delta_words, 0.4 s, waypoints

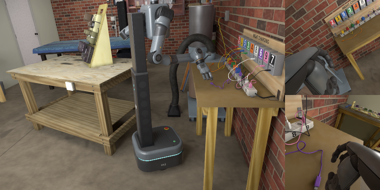R 461 529 1448, 35 94 4, -6 6 -100, 14, tips 17 25 108, 26 67 109, 6 43 75, -13 40 67. L 105 297 2247, 12 99 -12, -98 13 12, 11, tips 17 -27 108, 26 -66 109, 6 -43 75, -13 -40 67. Base. Camera 1438, -3 39 92, 100 8 0

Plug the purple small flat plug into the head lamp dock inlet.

R right 2 up 3 away 2 open 1t500500500i500500500m500500500r500500500 L right 0 close 1t500500500i500500500m500500500r500500500 B500500500
